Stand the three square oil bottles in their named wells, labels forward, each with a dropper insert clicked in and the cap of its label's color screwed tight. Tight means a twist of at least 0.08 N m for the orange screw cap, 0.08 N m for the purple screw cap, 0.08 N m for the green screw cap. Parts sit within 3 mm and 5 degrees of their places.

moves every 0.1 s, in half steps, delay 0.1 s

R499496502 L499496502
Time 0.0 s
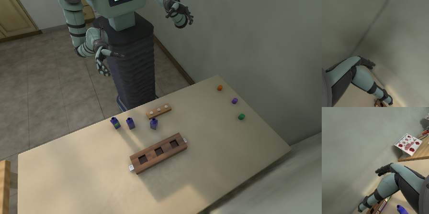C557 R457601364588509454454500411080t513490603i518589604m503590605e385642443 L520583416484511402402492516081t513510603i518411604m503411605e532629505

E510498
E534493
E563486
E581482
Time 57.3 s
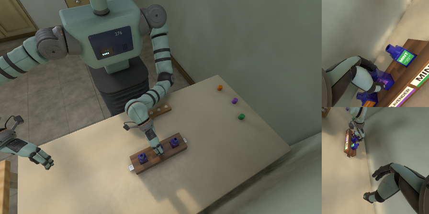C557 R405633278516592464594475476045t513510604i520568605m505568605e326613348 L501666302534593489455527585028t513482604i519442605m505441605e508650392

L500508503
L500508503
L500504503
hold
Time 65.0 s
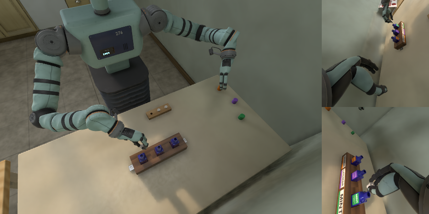C557 R482650297520596481593475473008t513528604i521548605m505550605e384637324 L575633370521592467532525591045t513490605i520432606m505432605e559628469

R497512488
hold
hold
hold
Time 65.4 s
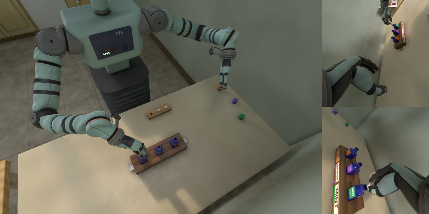C557 R482652294518597482592477468008t513528604i521548605m505550605e384637324 L575633370521592467532525591045t513490605i520432606m505432605e559628469

hold
hold
R500500503
R500504503497502500500
R499506502
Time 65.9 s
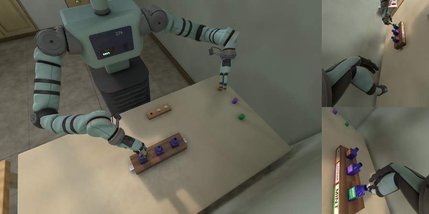C557 R482653294518597481592477468008t513528604i521548605m505550605e385638324 L575633370521592467532525591045t513490605i520432606m505432605e559628469

R496506502500500500500
R495502504
R496500502506500505500
R500500497515500513500
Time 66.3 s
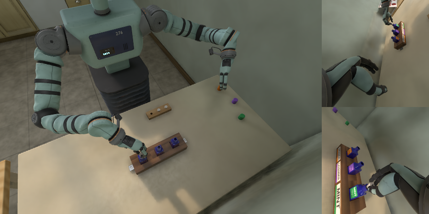C557 R482654294516597483592479467008t513528604i521548605m505550605e385638324 L575633370521592467532525591045t513490605i520432606m505432605e559628469

R505500494520500520500e537472482
R507500493522500524500
R506502495519500518500
R501504496510500510500i498493498
